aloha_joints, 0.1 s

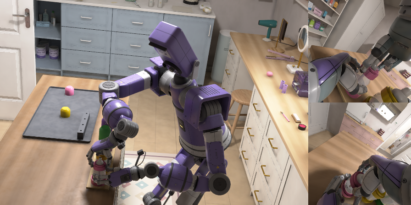R joints 110 -3 -92 83 54 -109 123, 507 84 102, 0 1 -100, 76 -65 0, 47, tips 14 15 124, 24 77 125, 6 78 125, -10 44 56. L joints 23 35 -26 120 -1 -28 112, 504 88 57, 47 -83 -31, -87 -49 0, 49, tips 15 -13 124, 24 -77 125, 6 -78 125, -10 -42 56. Torso joints 438. Base. Camera 1104 1381 1155, -48 -75 -46, -86 50 10
[0.407, 0.620, -0.447, 2.096, -0.021, -0.493, 1.954, 0.51, 0.015, -0.013, 0.124, 0.024, -0.077, 0.125, 0.006, -0.078, 0.125, -0.010, -0.042, 0.056, 1.912, -0.057, -1.606, 1.450, 0.943, -1.906, 2.145, 0.49, 0.014, 0.015, 0.124, 0.024, 0.077, 0.125, 0.006, 0.078, 0.125, -0.010, 0.044, 0.056, 0.438, 0.000, 0.000, 0.000]

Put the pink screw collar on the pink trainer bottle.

[0.407, 0.620, -0.447, 2.095, -0.020, -0.492, 1.955, 0.36, 0.018, -0.050, 0.114, 0.022, -0.059, 0.121, 0.005, -0.060, 0.119, -0.010, -0.042, 0.056, 1.907, -0.073, -1.604, 1.428, 0.948, -1.927, 2.167, 0.33, 0.016, 0.038, 0.120, 0.023, 0.065, 0.123, 0.006, 0.066, 0.122, -0.010, 0.043, 0.056, 0.438, 0.000, 0.000, 0.000]
